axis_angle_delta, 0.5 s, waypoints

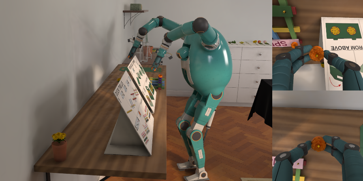R 512 -297 174, 43 -5 -90, -16 -99 -2, 22, tips 0 -20 145, 12 19 146, -12 19 146. L 427 215 172, 42 -3 -91, 27 96 9, 22, tips 0 20 145, 12 -20 146, -12 -19 146. Base. Camera 905 2216 582, -17 -95 -27, -99 17 1

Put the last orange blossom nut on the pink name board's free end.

right position: -3.0 4.5 -3.1; rotation: -0.30 0.36 0.88 29.0; gripper: 0.6; thumb: 0.0 1.1 -0.4; index: 0.0 -0.9 -0.3; middle: 0.0 -0.8 -0.3
left position: -5.4 -7.1 -6.5; rotation: 0.24 0.58 -0.78 30.2; gripper: 0.7; thumb: 0.0 -0.8 -0.3; index: 0.0 0.7 -0.2; middle: 0.0 0.6 -0.1
base: 0.0 0.0 0.0
